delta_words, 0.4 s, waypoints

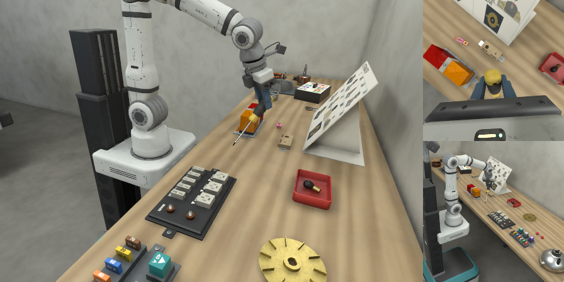R 182 256 769, 36 92 13, 34 0 -94, 32. Base. Camera 423, 2 46 89, 100 -3 0

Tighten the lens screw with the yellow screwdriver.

R left 32 up 20 away 8 tipaway 14 ccw 14 tipright 26 close 32 B500500500
